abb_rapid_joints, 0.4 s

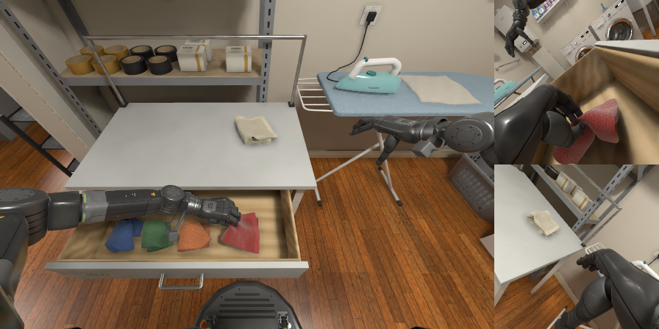R joints 46 79 -45 106 88 -40 -7, 495 -357 974, 22 12 -97, 86 45 25, 96, tips 16 -12 123, 21 104 125, 4 106 125, -13 107 121, -28 104 103. L joints 62 43 -107 91 -22 26 69, 355 53 736, -1 -42 -91, 1 91 -42, 7, tips 16 -38 123, 21 -61 125, 4 -60 125, -12 -55 122, -28 -57 109. Torso joints 301. Base. Head 0 49. Camera 86 -2 1386, 63 0 -77, 0 -100 0
T_ROB_R: MoveAbsJ [45.9,78.6,-45.3,105.5,87.6,-40.4,-7.1], vmax, fine, tool0;
T_ROB_R: g_MoveTo 96.0;
T_ROB_R: Set_thumb [15.6,-11.7,123.1];
T_ROB_R: Set_index [20.9,104.0,124.8];
T_ROB_R: Set_middle [4.3,106.3,125.2];
T_ROB_R: Set_ring [-12.6,107.0,121.5];
T_ROB_R: Set_little [-27.8,103.8,102.5];
T_ROB_L: MoveAbsJ [62.1,43.1,-106.9,91.5,-22.0,26.4,68.6], vmax, fine, tool0;
T_ROB_L: g_MoveTo 7.3;
T_ROB_L: Set_thumb [15.9,-37.8,122.8];
T_ROB_L: Set_index [20.8,-60.6,125.2];
T_ROB_L: Set_middle [4.1,-59.6,125.2];
T_ROB_L: Set_ring [-12.1,-55.2,121.8];
T_ROB_L: Set_little [-27.9,-57.1,109.0];
Set_torso [300.5];
Set_base [0.0,0.0,0.0];
Set_head [-0.1,48.6];

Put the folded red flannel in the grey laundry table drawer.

T_ROB_R: Set_thumb [15.5,-11.9,123.6];
T_ROB_R: Set_index [20.9,105.7,124.6];
T_ROB_R: Set_middle [4.3,106.4,125.2];
T_ROB_R: Set_ring [-12.5,107.0,121.5];
T_ROB_R: Set_little [-27.9,104.4,102.2];
T_ROB_L: MoveAbsJ [62.9,43.2,-109.9,89.3,-24.0,26.1,69.2], vmax, fine, tool0;
T_ROB_L: g_MoveTo 0.0;
T_ROB_L: Set_thumb [16.9,-49.7,118.5];
T_ROB_L: Set_index [20.4,-51.2,122.1];
T_ROB_L: Set_middle [4.2,-55.5,123.6];
T_ROB_L: Set_ring [-12.1,-54.5,121.8];
T_ROB_L: Set_little [-27.9,-56.2,109.0];
Set_base [0.0,0.1,0.0];
